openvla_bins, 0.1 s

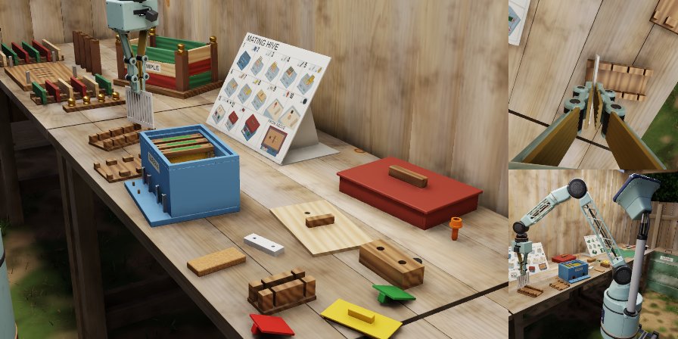R -329 -238 1934, 1 93 37, -69 27 -67, 3. Base. Camera 634, 0 -93 -37

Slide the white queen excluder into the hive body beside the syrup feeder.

129 112 119 128 126 127 0 128 128 128
